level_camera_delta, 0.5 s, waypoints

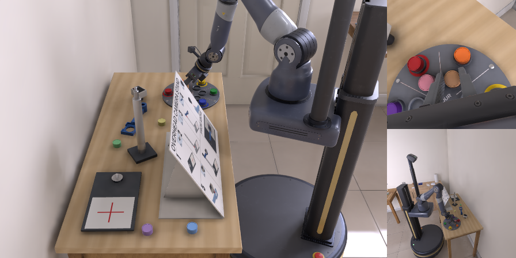R -37 865 1496, -56 79 24, 40 0 92, 28. Base. Camera 898, 0 60 80, 100 0 0

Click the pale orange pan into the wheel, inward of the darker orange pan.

R500498499500500500513 B500500500
